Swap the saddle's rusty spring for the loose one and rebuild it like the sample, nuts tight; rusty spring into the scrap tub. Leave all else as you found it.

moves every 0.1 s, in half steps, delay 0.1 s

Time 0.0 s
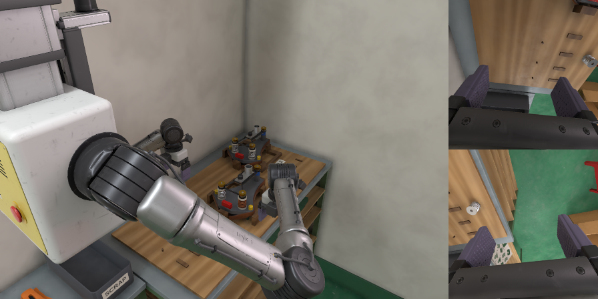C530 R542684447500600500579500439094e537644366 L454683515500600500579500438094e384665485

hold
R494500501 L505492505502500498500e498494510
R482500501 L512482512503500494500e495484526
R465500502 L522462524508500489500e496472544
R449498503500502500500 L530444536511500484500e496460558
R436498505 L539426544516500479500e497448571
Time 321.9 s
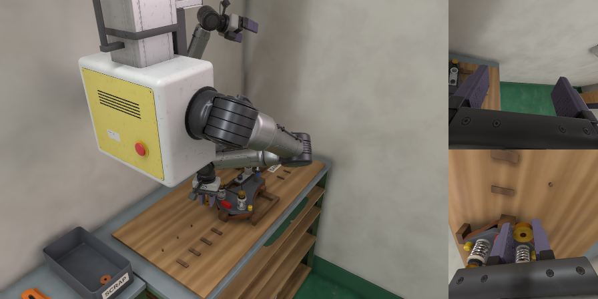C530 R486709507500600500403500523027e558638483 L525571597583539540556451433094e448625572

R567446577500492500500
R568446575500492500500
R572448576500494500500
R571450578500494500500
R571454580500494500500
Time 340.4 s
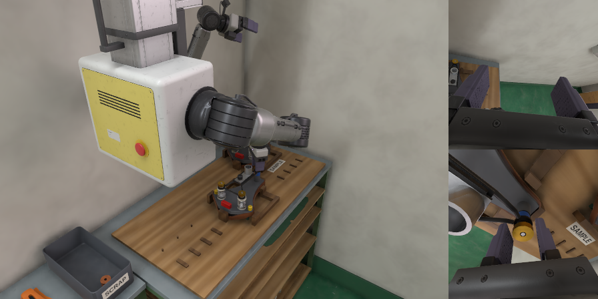C530 R536708563500600500469500595036e557626492 L525571597583539540556451433094e448625572

R500500500500462500500
R500500500500462500500e499494504
R500500500500458500500
R500500500500432500500
R500500500500408500500
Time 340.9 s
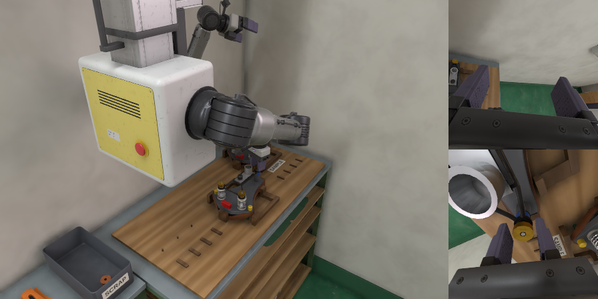C530 R536708563500600500437500577036e557625493 L525571597583539540556451433094e448625572

R500500500500418500500e501490504
R500500502500444500500
R500498500500458500500
R498500500500462500500
R500500500500462500500
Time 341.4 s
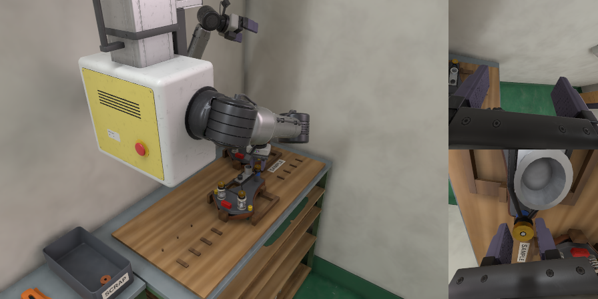C530 R536708563500600500404500528036e557624494 L525571597583539540556451433094e448625572

R500500500500464500500
R500500500500478500500
R500500500500492500500
R500500500
R500500500500500500480
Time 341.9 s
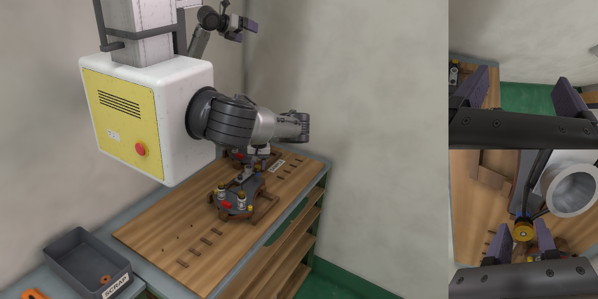C530 R536708563500600500400500504036e557624494 L525571597583539540556451433094e448625572

hold
hold
hold
hold
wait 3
R500500500500546500500
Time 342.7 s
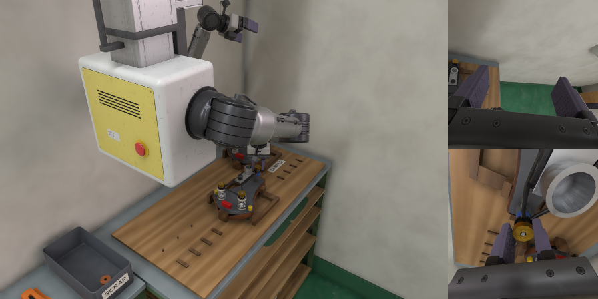C530 R536708563500600500400500504029e557624494 L525571597583539540556451433094e448625572

R500500500500592500500e500502498
R500500500500614500500
R500500500500614500500
R500500500500616500500
R500500500500616500500e501506496
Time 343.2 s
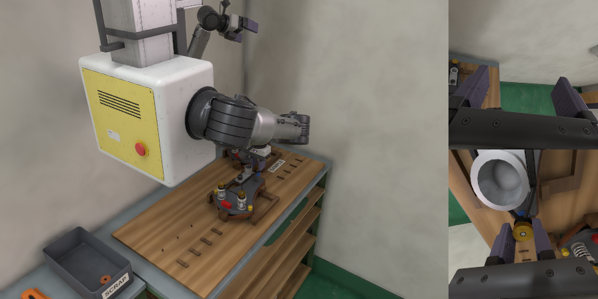C530 R536708563500600500427500568029e557625493 L525571597583539540556451433094e448625572

R500500500500616500500
R500500500500616500500
R500500500500616500500e499508496
R500500500500616500500
R500500500500616500500
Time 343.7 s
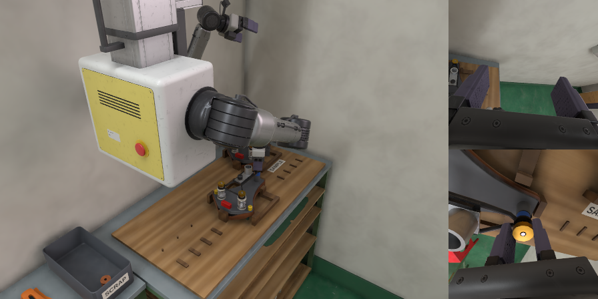C530 R536708563500600500511500599029e557627492 L525571597583539540556451433094e448625572

R500500500500616500500
R500500502500618500500e496508497
R500500502500616500500
R500500502500616500500
R500500500500616500500
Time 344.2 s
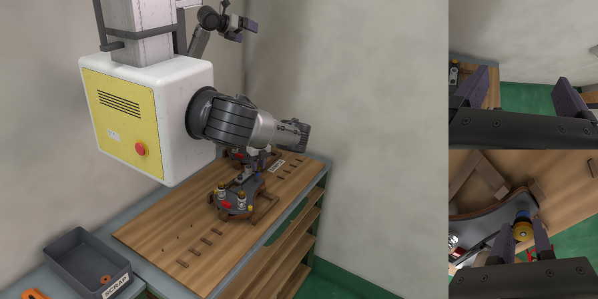C530 R536708563499600500595501533029e556630490 L525571597583539540556451433094e448625572

R500500500500616500500e499510496
R500500500500616500500
R502500500500616500500
R502500500498616500500
R502500500498616500500e492512497
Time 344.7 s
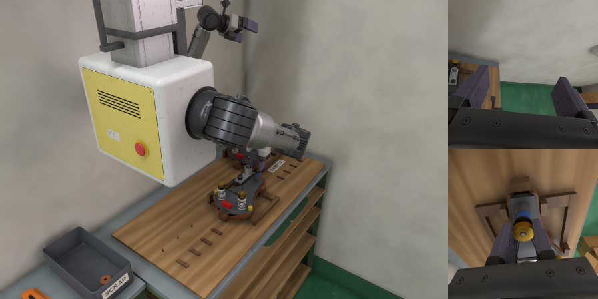C530 R536708563499600500577501436029e555634489 L525571597583539540556451433094e448625572

R502500500498616500500
R502500500498616500500
R500500500498618500500
R500500500498616500500e491512496
R500500500500616500500
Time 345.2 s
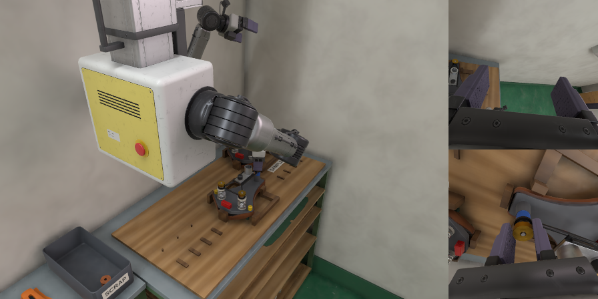C530 R536708563500600500485500401029e553638487 L525571597583539540556451433094e448625572

R500500500500616500500
R500500500500610500510
R500500500500570500507e494508499
R500500500500528500500
hold
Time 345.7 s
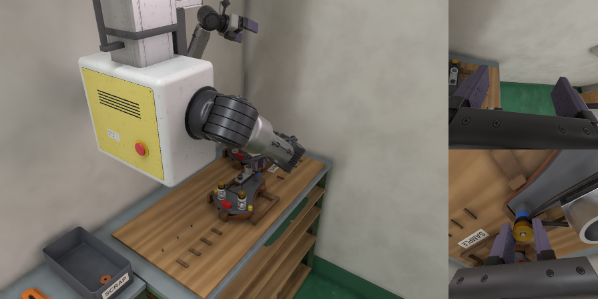C530 R536708563500600500412500452029e551641485 L525571597583539540556451433094e448625572

hold
hold
R500500500500492500500
R500500500500454500500
R500500500500412500500
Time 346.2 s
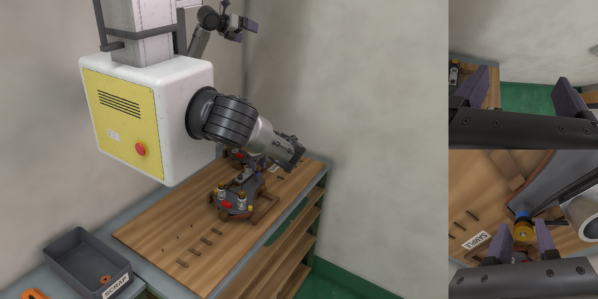C530 R536708563500600500412500452036e551641485 L525571597583539540556451433094e448625572

R500500500500390500500
R500500500500386500500e512480510
R500500500500384500500
R502500500500384500500
R500500500500384500500
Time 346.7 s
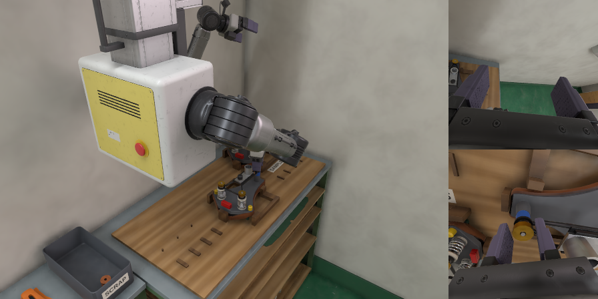C530 R536708563500600500483500401036e553637487 L525571597583539540556451433094e448626572

R500500500500384500500e508480510
R500500500500384500500
R502500500500384500500
R500500498500384500500
R500498500500384500500
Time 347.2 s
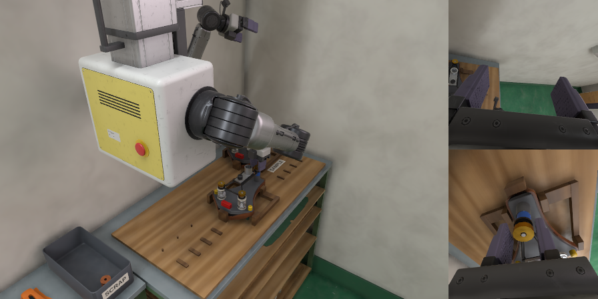C530 R536708563500600500576500435036e555633489 L525571597583539540556451433094e448625572

R500498500500384500500e504482509
R500500500500384500500
R500500500500384500500
R500502500500384500500
R498500500500384500500e503486509
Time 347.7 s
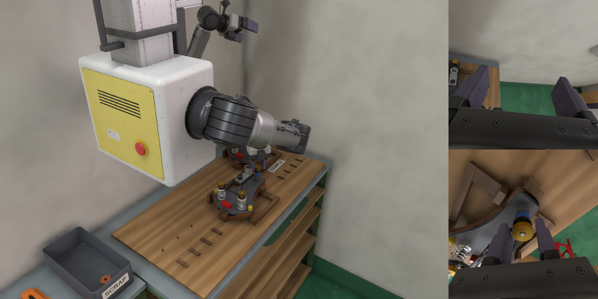C530 R536708563500600500595500531036e556630490 L525571597583539540556451433094e448625572

R500500500500384500500
R500498500500384500500
R500500500500384500500
R500500500500384500500e503488507
R500500500500384500500
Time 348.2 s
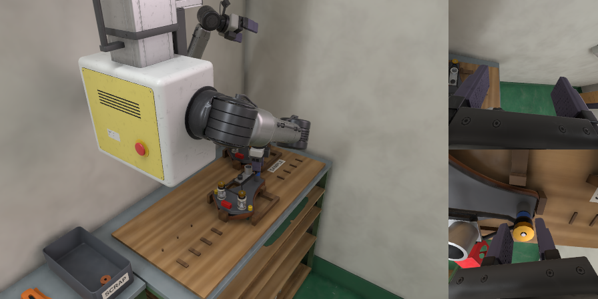C530 R536708563500600500532500595036e557628492 L525571597583539540556451433094e448625572

R500500502500384500500
R500500500500384500500
R500500500500384500500e499490506
R500500500500384500500
R500500500502384500500
